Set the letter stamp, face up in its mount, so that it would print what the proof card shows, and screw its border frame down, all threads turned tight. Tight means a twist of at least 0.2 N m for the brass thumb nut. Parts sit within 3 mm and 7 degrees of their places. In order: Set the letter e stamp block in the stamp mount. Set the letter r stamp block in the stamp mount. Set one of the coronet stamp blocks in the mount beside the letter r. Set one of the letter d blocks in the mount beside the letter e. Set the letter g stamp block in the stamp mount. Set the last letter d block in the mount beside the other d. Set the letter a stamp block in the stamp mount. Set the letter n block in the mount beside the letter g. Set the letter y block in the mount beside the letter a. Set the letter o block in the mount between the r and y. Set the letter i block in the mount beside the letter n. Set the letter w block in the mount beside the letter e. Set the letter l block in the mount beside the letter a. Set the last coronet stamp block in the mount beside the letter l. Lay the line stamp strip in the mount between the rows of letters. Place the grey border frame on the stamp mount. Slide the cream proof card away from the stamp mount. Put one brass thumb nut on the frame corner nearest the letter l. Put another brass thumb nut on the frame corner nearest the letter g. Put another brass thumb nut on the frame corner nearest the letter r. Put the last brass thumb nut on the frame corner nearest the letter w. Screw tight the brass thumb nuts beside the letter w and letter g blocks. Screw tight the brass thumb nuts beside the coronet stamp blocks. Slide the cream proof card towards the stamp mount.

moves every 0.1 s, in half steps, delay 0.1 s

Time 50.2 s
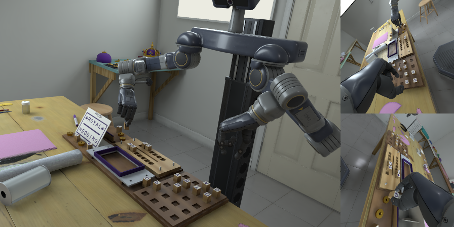C518 R470606528487599495539500408005t515531624i516560626m507544565r490541558l478541553e464563631 L553584435500600500587500450013t515473624i515434625m506457574r490460566l478461560e628572454

R574500423498480500500
R576498424500482500500
R576498424500482500500
R576498424498480500500e474500392
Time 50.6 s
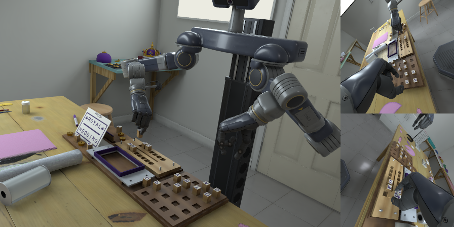C518 R486606511488599494552501414006t515532624i516560626m507545565r490542558l478541552e455563609 L553584435500600500587500450013t515473624i515434625m506457574r490460566l478461560e628572454

R574500423498480500500e480492391
R574500425498480500500
R569502431498482500500
R559508441498486500500
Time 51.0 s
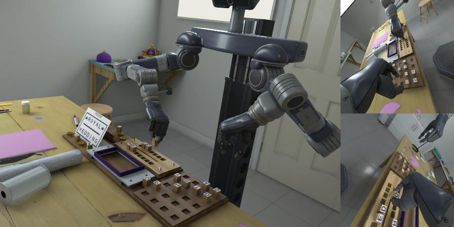C518 R502607494489599492564500423006t515532624i516560626m507545565r490542558l478541552e453563585 L553584435500600500587500450013t515473624i515434625m506457574r490460566l478461560e628572454

R537520464498492500500
R515528486498496500500
R502528500
R501522504e502506502
